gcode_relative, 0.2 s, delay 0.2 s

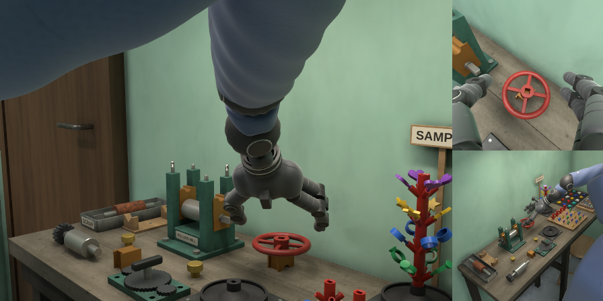R 764 -173 917, 56 47 -68, 70 -71 8, 121, tips 0 -73 177, 15 71 178, -15 71 178. Camera 226 -844 1172, 53 83 -15, 84 -54 -1

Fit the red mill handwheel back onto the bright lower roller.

G91 G1 X-0.1 Y-0.1 Z-6.5 A0.0 B0.0 C0.0 S121.5
